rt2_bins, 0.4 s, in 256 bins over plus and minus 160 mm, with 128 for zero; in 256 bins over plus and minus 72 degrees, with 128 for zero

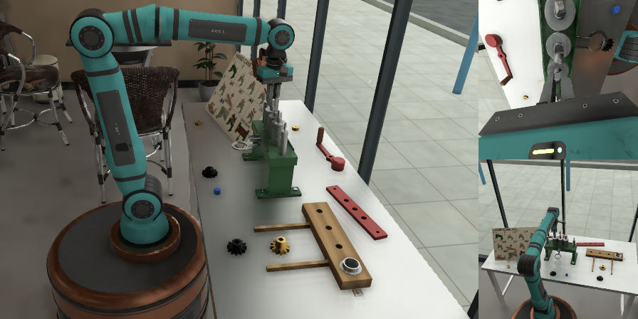R 509 6 261, 0 0 -100, -96 -27 0, 11. Base. Camera 156 -1301 810, 16 85 -50, 99 -16 5

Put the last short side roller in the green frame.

0 128 129 124 128 128 128 197 128 128 128
